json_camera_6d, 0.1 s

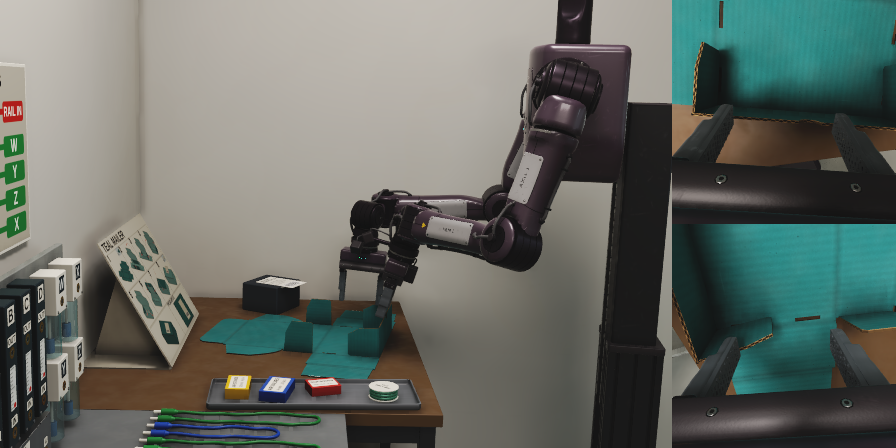R 59 183 2051, -9 98 17, -98 -12 17, 80. L 110 191 1909, -30 93 21, 19 -16 97, 88. Base. Camera 589, 3 -99 -16
{"right": {"position": [0.059, 0.183, 2.051], "rotation": [-0.191, 0.155, -0.969, -0.978, -0.116, 0.174], "gripper": 0.080}, "left": {"position": [0.110, 0.191, 1.909], "rotation": [-0.934, -0.332, 0.129, 0.189, -0.157, 0.969], "gripper": 0.088}, "base": [0.000, 0.000, 0.000]}

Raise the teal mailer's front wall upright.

{"right": {"position": [0.065, 0.193, 2.053], "rotation": [-0.187, 0.156, -0.970, -0.978, -0.122, 0.169], "gripper": 0.082}, "left": {"position": [0.116, 0.200, 1.909], "rotation": [-0.940, -0.313, 0.134, 0.188, -0.149, 0.971], "gripper": 0.087}, "base": [0.000, 0.000, 0.000]}
